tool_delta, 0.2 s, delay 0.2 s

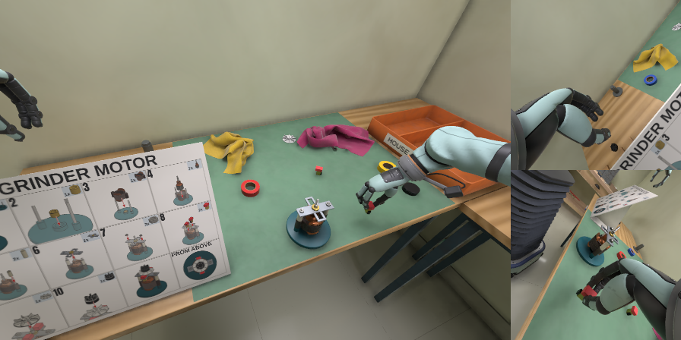R 308 443 345, 0 100 0, -100 0 2, 10, tips 13 27 104, 20 49 105, 6 50 105. L -344 178 276, 0 100 0, 22 0 -98, 23, tips 13 -22 104, 20 -57 105, 5 -57 106. Base. Camera 506, 1 69 73, 100 -2 0

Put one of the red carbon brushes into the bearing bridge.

R508573445500501484490t501513496i499493498m500494497 L500500500500500500499i500500500m500500500 B500500500
